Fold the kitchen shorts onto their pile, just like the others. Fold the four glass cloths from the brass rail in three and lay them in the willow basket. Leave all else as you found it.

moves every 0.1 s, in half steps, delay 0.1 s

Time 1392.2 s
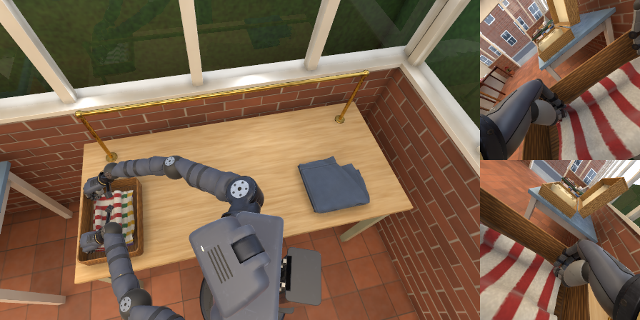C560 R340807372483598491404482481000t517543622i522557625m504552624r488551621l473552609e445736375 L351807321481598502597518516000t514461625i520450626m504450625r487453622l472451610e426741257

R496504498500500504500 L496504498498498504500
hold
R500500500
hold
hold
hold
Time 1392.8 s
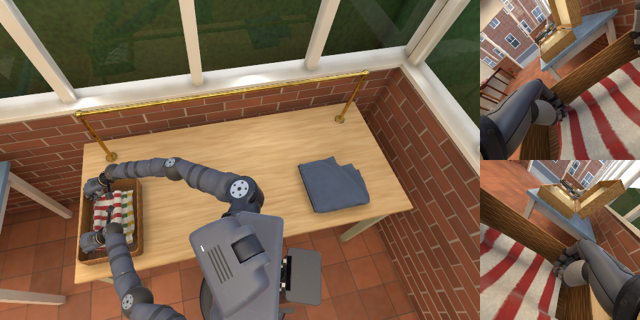C560 R340807372482598491404481481000t517543622i522557625m504552624r488551621l473552609e445737374 L350807321480598502597520516000t514461625i520450626m504450625r487453622l472451610e427741259

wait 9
R504494502500500498500 L506494499502500498500
R510490501500500496500 L510490501502500496500e488490485
R516482502501500494500 L516482502501500494500
R521476504501498492500e510464535 L521478506501502492500
R525470507501498494500 L527472505501502492500
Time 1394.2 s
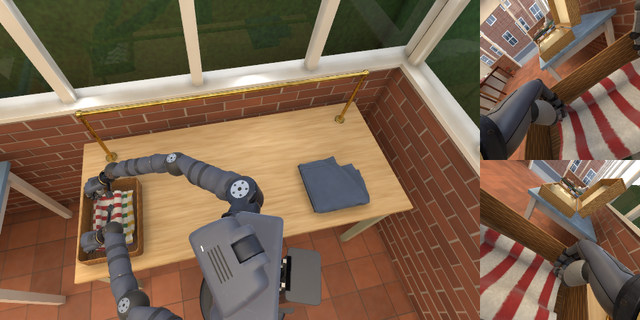C560 R343803373487599492403485480000t517543622i522557625m504552624r488551621l473552609e447732380 L354803322485599503598515516000t514461625i520450626m504450625r487453622l472451610e424739255

R529468507499500494500 L529468505
R531466506 L531466506502502498500
R531464506 L529464507
R531464506498500502500 L529464505502504500500
R529464505 L529464505500504502500
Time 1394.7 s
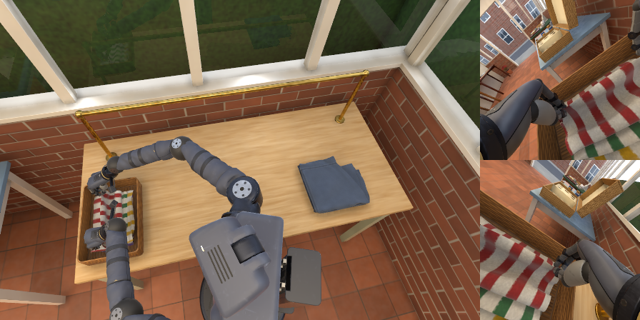C560 R352794375488599491403486481000t517543622i522557625m504552624r488551621l473552609e454722392 L362794323486599505598513514000t514461625i520450626m504450625r487453622l472451610e421737249

R529466505498500500500 L529466505500502502500
R529464505498500502500 L529466507500502502500
R531462506 L529466507500504502500
R531460506498500502500 L529464507500504502500
R529460507498500502500e531470526 L529464505500504504500e491482493
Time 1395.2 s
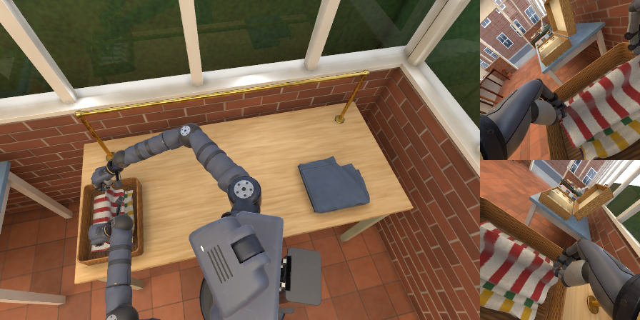C560 R359784376485598490403484481000t517543622i522557625m504552624r488551621l473552609e462714401 L370784325483598506598516511000t514461625i520450626m504450625r487453622l472451610e419735245

R529462505498500504500e531472524 L529464505
R531466504e531476522 L531468506498504502500
R535472506498500502500e537482524 L533474506498504504500
R539478509498500504500e539486523 L539480509498504504500
R541486509 L541490509
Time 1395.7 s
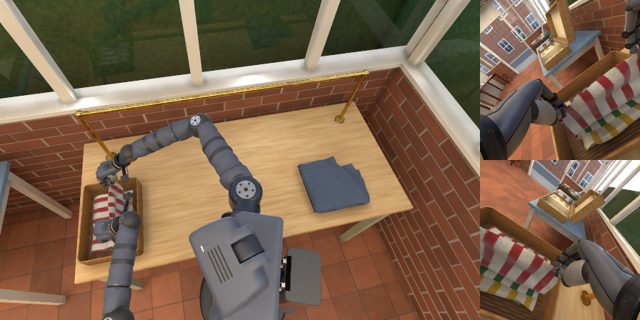C560 R368776378482598489404480482000t517543622i522557625m504552624r488551621l473552609e472708407 L379777327480598505598520507000t514461625i520450626m504450625r487453622l472451610e418732244

L525496505500502500500
R498502498 L500504498
R473514491502498496500 L471512493500498496500
R458520489501498494500 L457518491501498494500
R459526491501500494500 L459524491501498494500
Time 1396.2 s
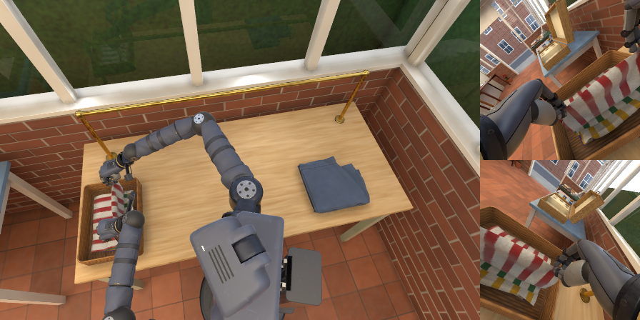C560 R366778377484598489404482481000t517543622i522557625m504552624r488551621l473552609e469709406 L376779326482598505598517508000t514461625i520450626m504450625r487453622l472451610e418733244

R467532494501500494500 L465528492501496494500
R471534493501500494500 L473532495501496494500
R473538495501500494500 L475534495501496494500
R475538495503500496500 L475536493499496494500
R475540495503500496500 L475536493499496494500
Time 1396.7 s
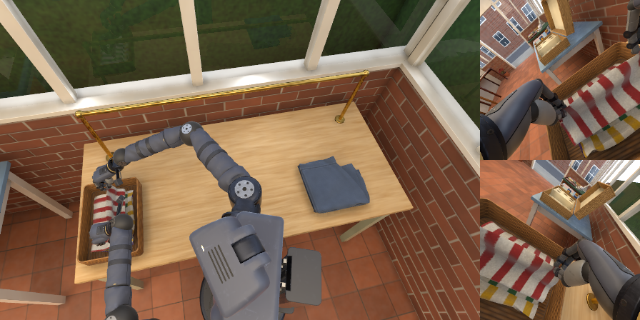C560 R357789376490599491403489480000t517543622i522557625m504552624r488551621l473552609e460716399 L368789324489599505599511512000t514461625i520450626m504450625r487453622l472451610e419736246

R475538493503500496500 L477538495
R477540495503500496500 L479538494500498496500
R477538495503500496500 L477536495499496494500e507502521
R475536495503500496500 L475536495499496494500
R473536495502500496500 L473536495500498496500
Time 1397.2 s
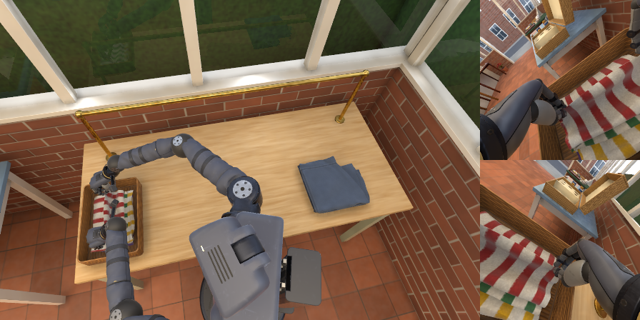C560 R351799374495600493402494480000t517543622i522557625m504552624r488551621l473552609e451724390 L362799323494600504599506514000t514461625i520450626m504449625r487453622l472451610e422738251

R473536493501500494500 L475536493501498494500
R473532493503500494500 L475530493501498494500
R475524495503500496500 L477524495501498494500
R481518496502500496500 L481518496502500496500
R488512497502500496500 L486512498502500498500
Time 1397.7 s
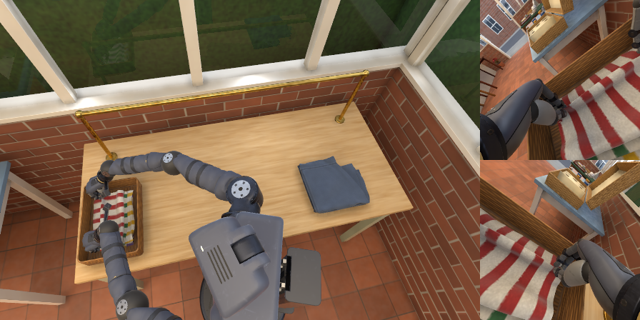C560 R345806373501600494402499480000t517543622i522557625m504552624r488551621l473552609e442732374 L356806321499600505599500515000t514461625i520450626m504449625r487453622l472451610e425739257

hold
R498500498
hold
hold
R500500500 L500500498
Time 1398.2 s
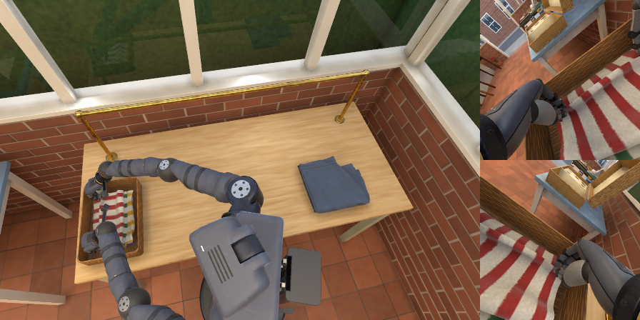C560 R344807373501600495402500480000t517543622i522557625m504552624r488551621l473552609e441733371 L355807322499600505599500516000t514461625i520450626m504449625r487453622l472451610e426739258

hold
hold
hold
R496500498498500502500 L496500498498500502500t504475489
R492500497498500504500t500510496i499492497m500501500r500503500l500503501 L492500499498500504500t503483493i500509496m500501498r500496500l499496500
R490500497499500506500t499497500i499500499m500507501r500509500l498509501 L490498499499500506500t502498498i501497500m500493500r500490500l499492500
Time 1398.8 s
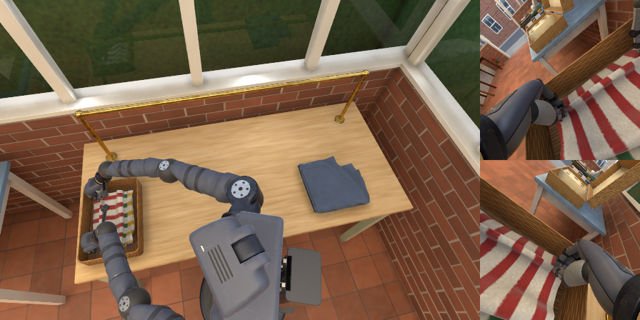C560 R343807372499600494402498480000t517543622i522557625m504553624r488552621l472554609e440733369 L354807321497600504599502516000t514461625i521450626m504449625r487451622l472449609e426739258

R490498499499500508500t498488502i499506500m500510502r500511500l500508500 L490498497499500508500t501508499i500488500m500488500r500486500l499485501
R492500499499500510500t498486502i499506500m500510501r500509500l500510500 L492500499499500508500t501509500i499486501m500488501r501491499l500489500
R494500499499500510500r500505500 L494500499499500510500t501509500i499487499r500492500
R494498499497500508500t500496501i500502500m500502500 L494498499499500510500t500504500i500494499r500496500l501496499
R492494499497502508500r500501500 L492496497499498508500t500501500i500499499
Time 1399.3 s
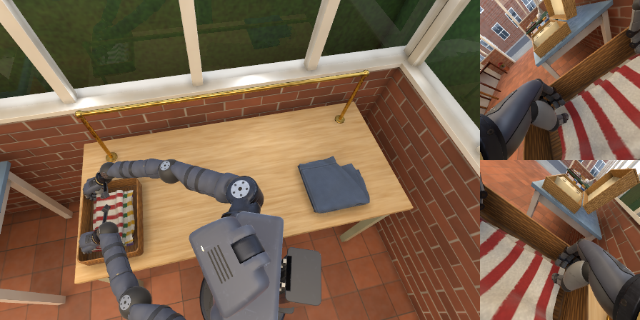C560 R341806372491599492403489480019t515530624i521563625m504564625r488563621l472565610e441735370 L351806321489599503598511516019t515470624i521436625m504436625r487437622l472436609e426739258

R492492497499502508500 L492492497499498506500
R494490499499500506500 L494488499499500506500
R496486498498500504500 L496486498499500506500
R498482498498500504500 L496482498498500504500
R500476498498500504500 L500476498500500504500
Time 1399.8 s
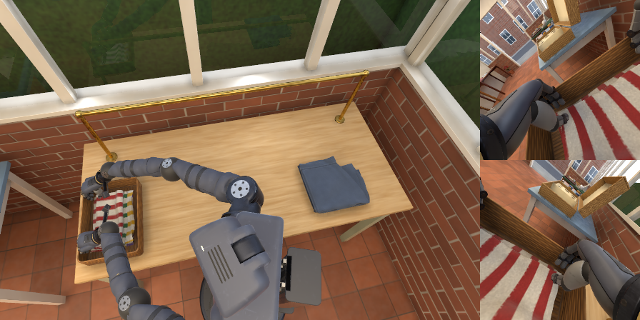C560 R339803372486599491403484481018t515530625i521563625m504563625r488564621l472565610e443734374 L350803320484599502597516516019t515470624i521436625m504436625r487436622l472434609e425739258

R502472500498500504500e510476531 L502472500500500504500
R504470502 L506472501
R508472501 L508472501500502502500
R514466502498500500500 L512468501502504502500e481484474
R519458506 L519460504502504500500e483482472
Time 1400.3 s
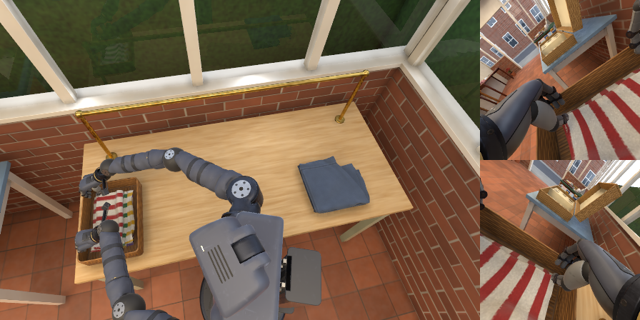C560 R340795372484598491403482481018t515530625i521563625m504563625r488564621l472565610e446727382 L351796321481598503597518515019t515470624i521436625m504436625r487436622l472434609e422736252

R527456507498500498500 L529456505502506498500e484486468
R535456508 L535456506502506498500e486488469
R543458509498500498500 L541458507502506498500e489490473
R550462510498500496500 L548462510504506498500e489490477
R556468511498498496500 L554468512504506498500e491492479
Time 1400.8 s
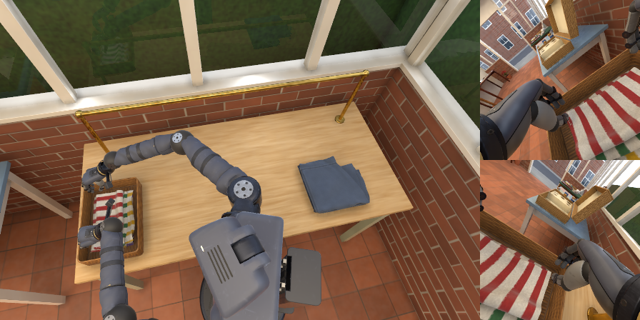C560 R350784374485598489403483482018t515530625i521563625m504563625r488564621l472565610e455716395 L361784323483598507598516510019t515470624i521436625m504436625r487436622l472434609e418733244

R558472513498498496500 L558472511502506498500e494494483
R558478513498500496500 L558478509502506498500
R554484512498500496500 L554484510502506498500
R543492509 L543492509502504496500
R531496506498500498500 L531496504
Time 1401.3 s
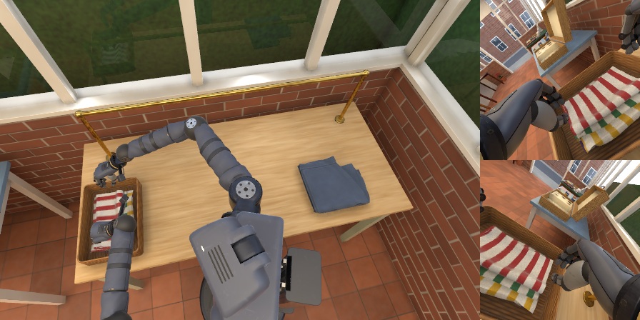C560 R365779377488598488403485481018t515530625i521563625m504563625r488564621l472565610e467710405 L376779325485598509599515505019t515470624i521436625m504436625r487436622l472434609e417733241

R515498504 L516500502500502498500
hold
L500500500
R500500498
hold
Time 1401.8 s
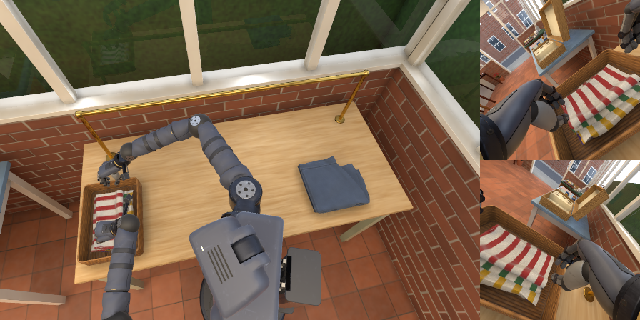C560 R367779378488598487403486482018t515530625i521563625m504563625r488564621l472565610e469709406 L378779326486599509599514505019t515470624i521436625m504436625r487436622l472434609e417733241

Rt500496500i500504500m500504500r500504500l500504500 Lt500504500i500496500m500496500r500495500l500495500
R503496494t500488500i500512500m500512500r500511500l501511500 L501496492500500502500t500513500i500487500m500487500r500486500l500487500
R508490487t500480500i500520500m500518500r500517500l499519500 L504492481t500521500i500480500m500482500r500479500l500480500
R514484480500502502500t500478499i500522500m500516500r500522500l499521499 L506486469500502502500t500521500i500479500m500479500r501483500l500480499
R519480472500504504500t500484500m500515500r500515500l500515499 L509480461500504504500r500487500e491492455
R522476465499506506500r500509500 L510476450501504506500r500493500e489488445
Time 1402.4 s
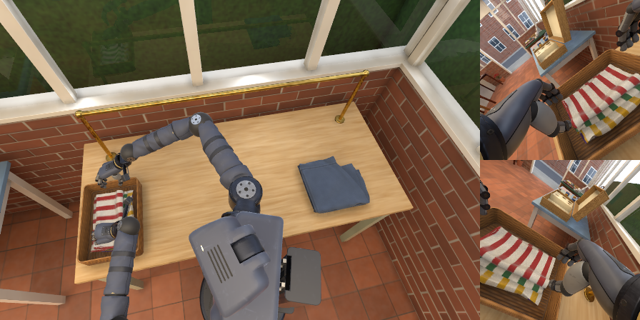C560 R369776374486598487403484483064t515507624i521587625m504584625r488587622l471590609e471706407 L379776320484598510599516503066t515493624i521412625m504413626r488414622l472410609e416733235

R523474461499506506500t500497500 L511474444500504504500e491488439
R525474461500506504500e517484508 L511474442500504504500t500501500e492488436
R525474459500506504500e517490508 L511474442500506504500
R525474459498506504500e517496508 L511474442500506504500
R527474460498506504500 L511474444500504504500
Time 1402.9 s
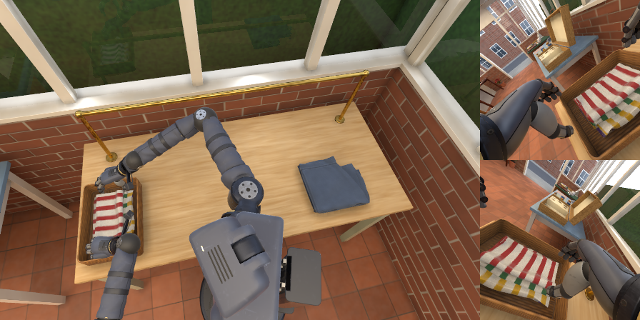C560 R375770364481597488403480488070t515504624i521589625m504589625r488589622l473589609e476703409 L381770306480597512598520499070t515496624i521411625m504411625r487410622l472409608e414729217

R525472461499504506500 L511474444499504506500
R525474461499504506500 L511474444499504506500
R525474461498506504500 L511474442500504504500
R525474459498506504500 L509474442500504504500e512484434
R525474459501506506500 L509474442500504504500e514480436
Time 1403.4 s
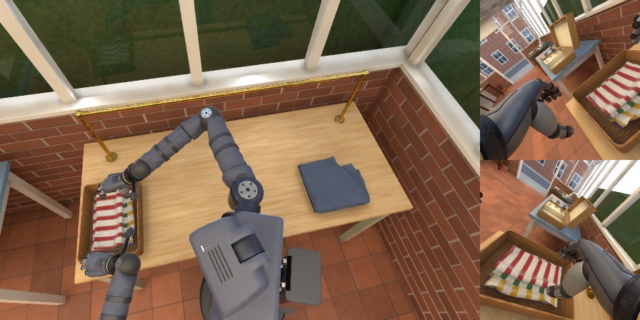C560 R382762353475596488404474494070t515504624i521589625m504589625r488590622l473589609e479704411 L384762290475596513597526495070t515496624i521411625m504411625r487410622l472409608e416726201

R525474461501506506500 L511474442500504504500e517478438
R525474461498506504500 L511474444501506506500
R525474461498504504500 L511474444499506506500
R525474461500504504500 L511472442498504504500
R525474459500506504500 L511472442500504504500
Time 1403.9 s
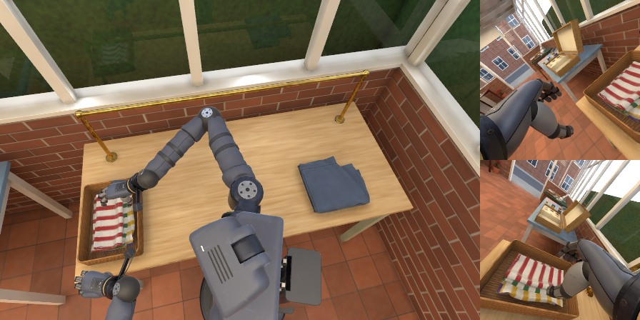C560 R388756343470595489405470498070t515504624i521589625m504589625r488590622l473589609e478704410 L387756276471595514595530491070t515496624i521411625m504411625r487410622l472409608e422722184

R525474459499506506500 L511474444500504504500
R525474459499504506500 L511474444501504506500
R525474461500506504500 L511474442501504506500e545474438
R525474461500506504500 L511474444500506504500e551472435
R522476465498504504500 L512476448500504504500
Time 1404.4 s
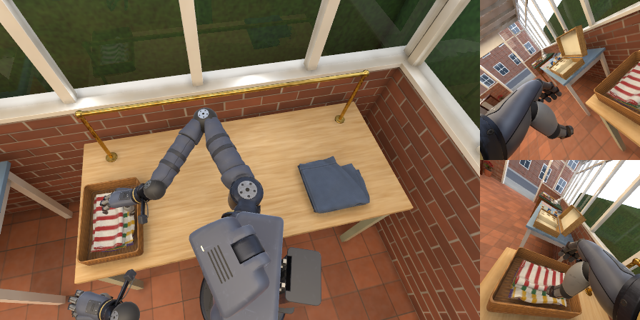C560 R395748332465593491407465504070t515504624i521589625m504589625r488590622l473589609e472703407 L390748259467593516593535487070t515496624i521411625m504411625r487410622l472409608e434716167

R518480470498504504500 L509480457500504504500
R515486478 L506484467
R510490485500502502500e485488490 L503490477500502502500
R505494491 L503496490
hold
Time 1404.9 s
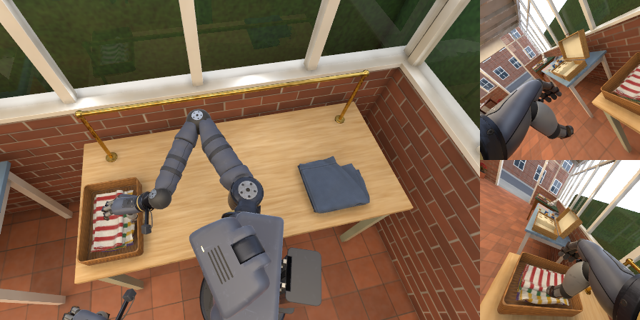C560 R399744326462592491408462507070t515504624i521589625m504589625r488590622l473589609e468701405 L391744251465592517591538485070t515496624i521411625m504411625r487410622l472409608e442714159

L500500500
hold
hold
hold
hold
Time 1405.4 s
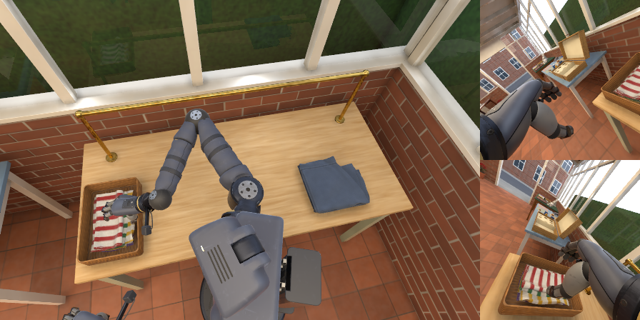C560 R399744326462592491408462507070t515504624i521589625m504589625r488590622l473589609e468701405 L392744251465592517592537485070t515496624i521411625m504411625r487410622l472409608e442714158

hold
hold
hold
